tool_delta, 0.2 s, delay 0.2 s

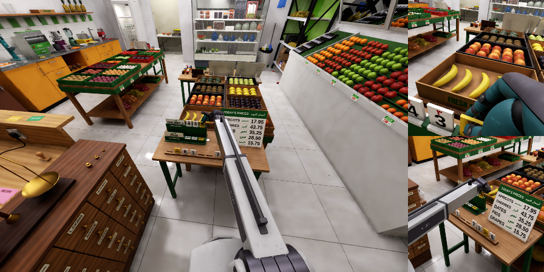R -15 672 883, -53 84 10, 13 -4 99, 2, tips 15 39 122, 24 56 122, 6 55 123, -8 29 65, -17 31 57. Base. Camera 838, 0 68 73, 100 0 0

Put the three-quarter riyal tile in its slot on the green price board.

R500500500500500500504t500498499i500502500m500503500r500500499l500500501 B500500500
